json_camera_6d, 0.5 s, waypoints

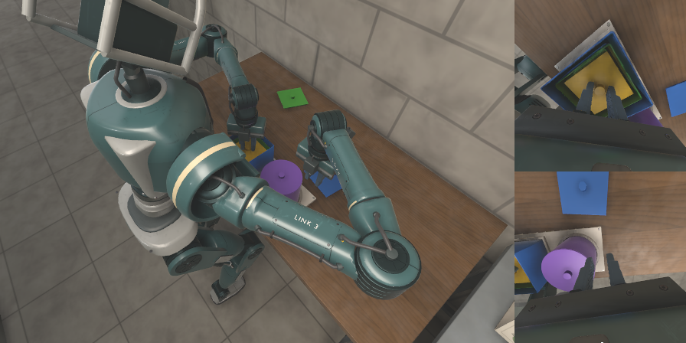R 157 18 770, 2 56 83, 72 56 -40, 24. L -30 -83 915, 2 55 83, 98 14 -11, 24. Base. Camera 811, -2 -56 -83
{"right": {"position": [0.157, 0.018, 0.770], "rotation": [0.692, -0.605, 0.393, 0.721, 0.565, -0.401], "gripper": 0.024}, "left": {"position": [-0.030, -0.083, 0.915], "rotation": [0.174, -0.821, 0.544, 0.985, 0.135, -0.110], "gripper": 0.024}, "base": [0.000, 0.000, 0.000]}

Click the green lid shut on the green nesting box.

{"right": {"position": [0.157, 0.018, 0.769], "rotation": [0.692, -0.606, 0.392, 0.721, 0.565, -0.402], "gripper": 0.024}, "left": {"position": [-0.022, -0.133, 0.878], "rotation": [0.140, -0.825, 0.547, 0.990, 0.107, -0.093], "gripper": 0.036}, "base": [0.000, 0.000, 0.000]}
